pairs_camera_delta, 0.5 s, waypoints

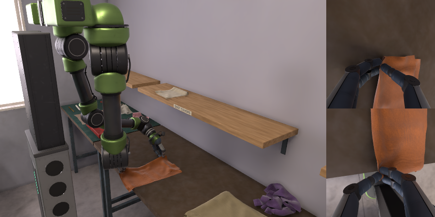R -235 343 1428, 30 92 24, 54 4 -84, 0, tips 0 -6 143, 12 6 146, -12 10 145. L -4 290 1575, 40 90 19, 52 -5 -85, 0, tips 0 9 143, 12 -6 145, -12 -8 145. Base. Camera 1607, 0 -94 -33

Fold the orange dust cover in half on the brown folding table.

R: position x=-5 y=+5 z=+9 rotation rx=+0.0 ry=-0.1 rz=+0.1 thumb thumb_x=+0 thumb_y=+0 thumb_z=+0 index index_x=+0 index_y=-3 index_z=-2 middle middle_x=+0 middle_y=+0 middle_z=+0 | L: position x=-4 y=+5 z=+9 rotation rx=-0.8 ry=+0.0 rz=+0.2 thumb thumb_x=+0 thumb_y=-2 thumb_z=+0 index index_x=+0 index_y=+2 index_z=-1 middle middle_x=+0 middle_y=+1 middle_z=+0 | base forward=+0 left=+0 turn_left=+0.0
